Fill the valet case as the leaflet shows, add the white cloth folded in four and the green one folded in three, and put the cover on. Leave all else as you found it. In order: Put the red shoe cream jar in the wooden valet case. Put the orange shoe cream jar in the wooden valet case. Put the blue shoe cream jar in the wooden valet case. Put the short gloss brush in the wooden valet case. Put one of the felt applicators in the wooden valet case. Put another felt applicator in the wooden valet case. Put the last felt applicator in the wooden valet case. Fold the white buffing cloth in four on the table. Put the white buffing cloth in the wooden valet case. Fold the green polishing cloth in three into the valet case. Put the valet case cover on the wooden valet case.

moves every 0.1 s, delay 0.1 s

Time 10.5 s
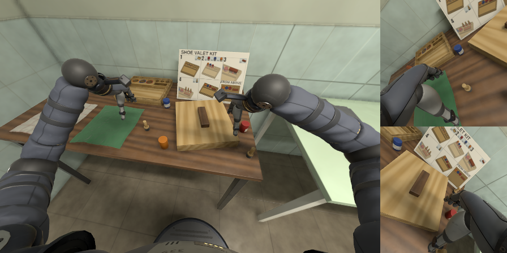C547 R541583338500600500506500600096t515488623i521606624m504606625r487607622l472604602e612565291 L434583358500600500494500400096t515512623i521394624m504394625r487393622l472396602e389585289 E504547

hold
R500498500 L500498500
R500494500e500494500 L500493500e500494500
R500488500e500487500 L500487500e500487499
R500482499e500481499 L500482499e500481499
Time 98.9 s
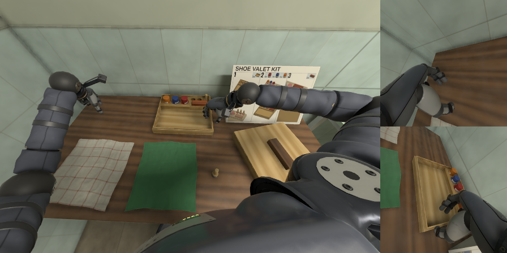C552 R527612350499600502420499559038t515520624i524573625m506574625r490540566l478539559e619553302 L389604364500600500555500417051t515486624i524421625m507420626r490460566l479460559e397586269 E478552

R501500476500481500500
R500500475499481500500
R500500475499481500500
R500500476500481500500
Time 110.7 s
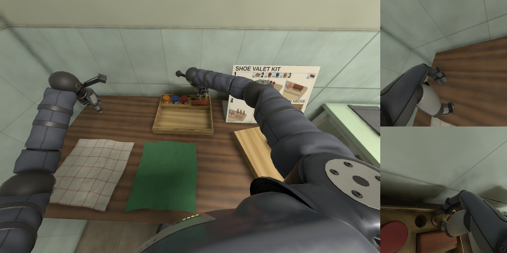C552 R516627415503600499553499585009t515534624i524558625m506557625r489543556l478542551e558565338 L389604364500600501555500417051t515486624i524421625m507420626r490460566l479460559e397586269 E478552

Rt500498500i500502500m500502500
Rt500497500i500503500m500503500
Rt500497500i500504500m500504500
Rt500491500i500510500m500512500r500499502l500499503
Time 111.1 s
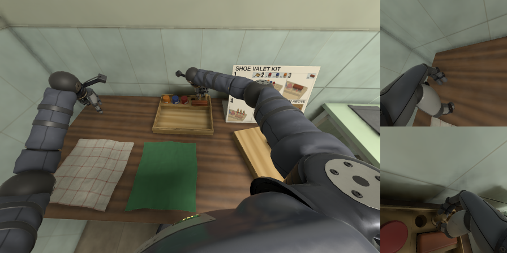C552 R515627415503600499553499585015t515531624i524562625m506560625r489543556l478542551e558565338 L389604364500600500555500417051t515486624i524421625m507420626r490460566l479460559e397586269 E478552

Rt500490500i500511500m500513500r500498506
Rt500492500r500500505l501498506
Rr500500503l501499504
Rr500500502l500500503
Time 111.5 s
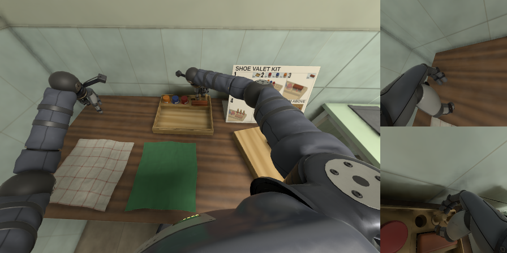C552 R515627415503600499553499585035t515522624i524572625m507573625r490542561l478540556e558565338 L389604364500600500555500417051t515486624i524421625m507420626r490460566l479460559e397586269 E478552

Rt500497500r500500502l500500502
Rr500500502
R499492499r500500502
R499481499t500497500l501500501
R495472493500497500500t500499500
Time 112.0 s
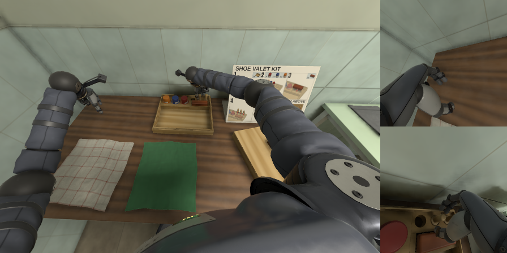C552 R515623415503600499553499585039t515520624i524573625m507573625r490541565l478540558e559563338 L389604364500600500555500417051t515486624i524421625m507420626r490460566l479460559e397586269 E478552

R489469485500492500500r500499501
R482476476500487500500t500501500
R477486470500484500500
R475491468500483501500e514495498
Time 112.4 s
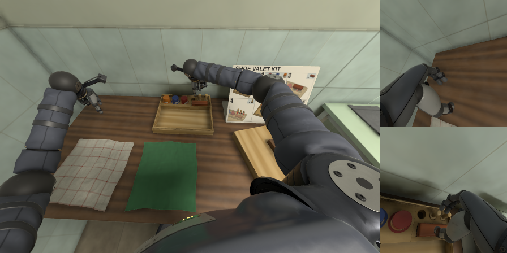C552 R508613405503600500538499593038t515520624i524573625m507573625r490541565l479540559e565560338 L389604364500600500555500417051t515486624i524421625m507420626r490460566l479460559e397586269 E478552

R474492468499483501500r500500501e509495499
R475492467499483501500e507497499
R474492467499483501500e506497499
R475491468500483501500l500499501e502497500
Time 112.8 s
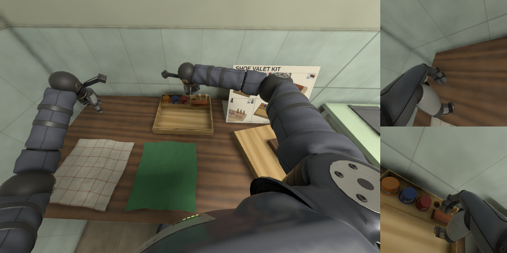C552 R496609391502600500512499599038t515520624i524573625m507573625r490540566l479540559e569558337 L389604364500600500555500417051t515486624i524421625m507420626r490460566l479460559e397586269 E478552

R475492468500483501500e501497500
R476493469499483501500
R478493471499484500500
R482494477499488500500
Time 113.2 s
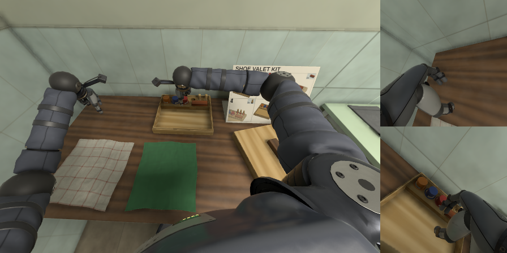C552 R486606377501600501487499599038t515520624i524573625m507573625r490540566l478539560e569557337 L389605364500600500555500417051t515486624i524421625m507420626r490460566l479460559e397586269 E478552

R487496484499492501500
R493497491500495501500
hold
R500500500
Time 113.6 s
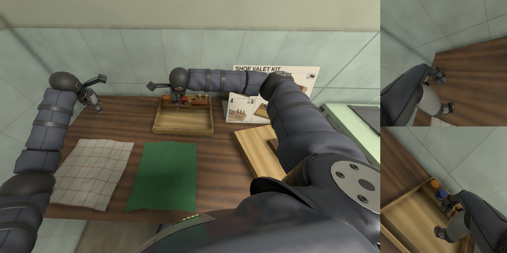C552 R482605373500600501479500598038t515520624i524573625m507573625r490540566l478539560e568557338 L389605364500600500555500417051t515486624i524421625m507420626r490460566l479460559e397586269 E478552

hold
B500500500
B496500497
B487500492
B476500487
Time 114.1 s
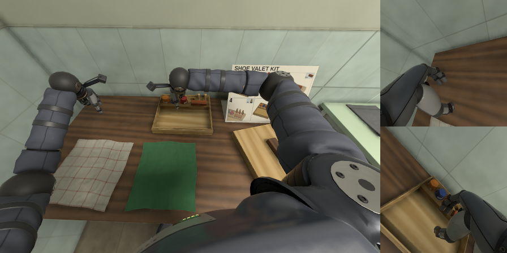C552 R483606373501600500479500598038t515520624i524573625m507573625r490540566l478539560e569557337 L389605364500600500555500417051t515486624i524421625m507420626r490460566l479460559e398586268 E478552

B466500485
B457500481
L500498498 B449500475
R500499499 B443500470
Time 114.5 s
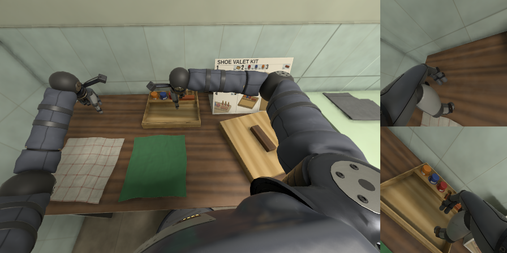C552 R482605373500600500479500598038t515520624i524573625m507573625r490540566l478539560e569557337 L389605364500600500555500417051t515486624i524421625m507420626r490460566l479460559e397586269 E478552

B439501464
R502499499 L502499499 B436501460
B434501459
B434501459
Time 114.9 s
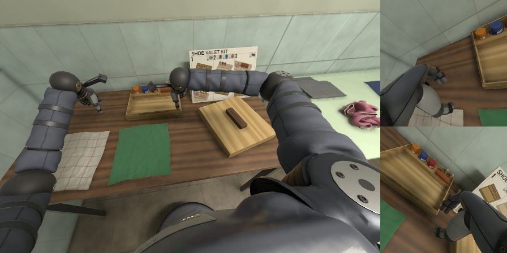C552 R482605373500600500479500598038t515520624i524573625m507573625r490540566l478539560e568557337 L389604364500600500555500417051t515486624i524421625m507420626r490460566l479460559e396586269 E478552

B437501459
B442501461
B447501464
B454501469
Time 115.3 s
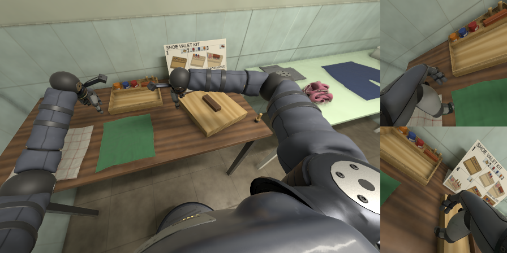C552 R482605373500600501479499598038t515520624i524573625m507573625r490540566l478539560e568557338 L389604365500600501555501417051t515486624i524421625m507420626r490460566l479460559e397586269 E478552

B463500475
B473500482
B483500487
R497502502 L497502501
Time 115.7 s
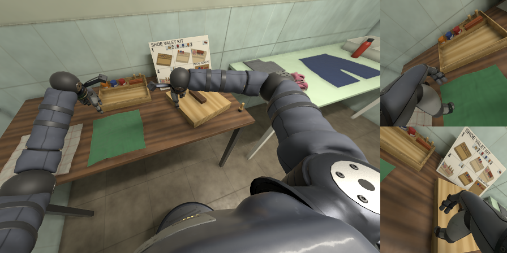C552 R482605373500600501479499598038t515520624i524573625m507573625r490540566l478539560e568557338 L389604365500600501556501417051t515486624i524421625m507420626r490460566l479460559e397586270 E478552

hold
hold
L500501501
hold
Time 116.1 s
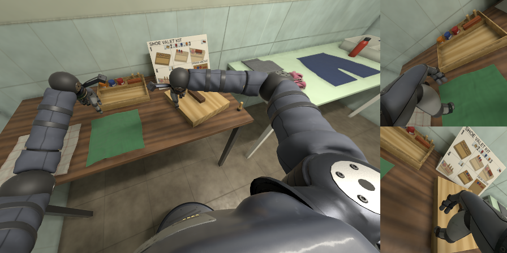C552 R482605373500600500479500598038t515520624i524573625m507573625r490540566l478539560e569557337 L389605364500600500556500417051t515486624i524421625m507420626r490460566l479460559e397586268 E478552

hold
hold
hold
hold
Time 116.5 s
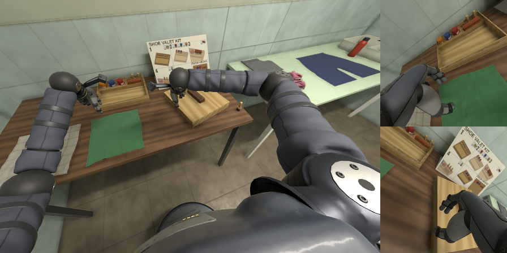C552 R482605373500600500479500598038t515520624i524573625m507573625r490540566l478539560e568557337 L389605364500600500555500417051t515486624i524421625m507420626r490460566l479460559e397586269 E478552

hold
R511500502500503500500
R524502506500507500500
R536503510500511500500
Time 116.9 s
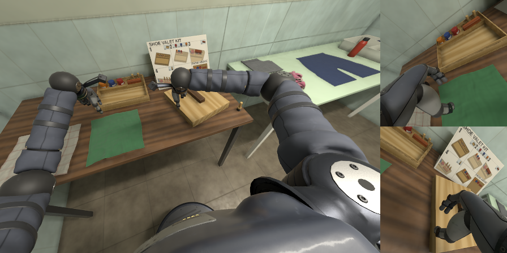C552 R486605374500600501482500598038t515520624i524573625m507573625r490540566l478539560e570557337 L389605364500600501555500417051t515486624i524421625m507420626r490460566l479460559e397586269 E478552

R544504512500514500500
R549504513500516500500e531499489
R551504513500516500500e530496488
R551504513500516500500
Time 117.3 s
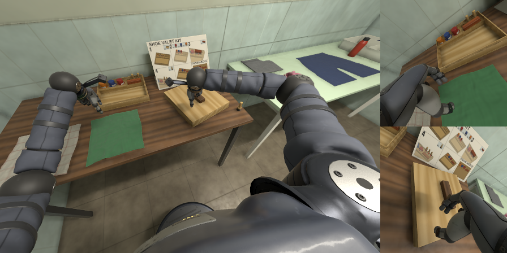C552 R508607380500600501507499600038t515520624i524573625m507573625r490540566l478539560e585557332 L389605364500600500555500417051t515486624i524421625m507420626r490460566l479460559e397586269 E478552

R551504513500516500500
R551504514500516500500
R551504514500516500500
R551504513500516499500e520497487
